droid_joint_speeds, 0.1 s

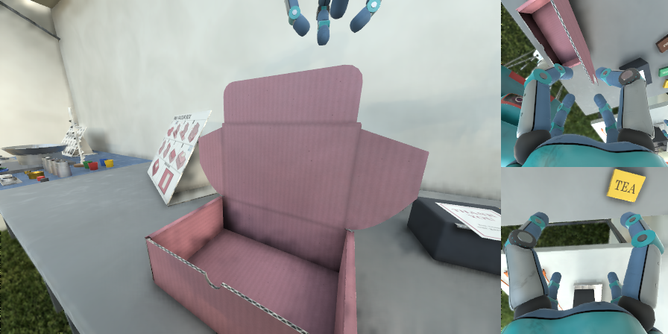R joints 73 79 -52 62 -90 103 -112, 501 -570 202, 0 0 -100, 38 -93 0, 116, tips 0 -65 123, 65 0 123, 0 65 124, -65 0 123. L joints 123 23 -73 67 -62 102 75, 419 -35 344, -1 1 -100, 100 1 -1, 45, tips 0 29 123, 29 0 123, 0 -30 123, -30 0 123. Torso joints 365. Base. Head 10 14. Camera 169 17 225, 95 17 -25, 18 -98 0

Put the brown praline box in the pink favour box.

[0.02, -0.03, -0.01, -0.02, -0.02, 0.01, 0.01, 0.08, 0.000, 0.000, 0.000, 0.000, 0.000, 0.000, 0.000, 0.000, 0.000, 0.000, 0.000, 0.000, -0.02, 0.00, 0.00, -0.02, -0.01, 0.00, -0.03, 0.64, 0.000, 0.000, 0.000, 0.000, 0.000, 0.000, 0.000, 0.000, 0.000, 0.000, 0.000, 0.000, 0.000, 0.031, -0.019, 0.76, 0.00, 0.00]
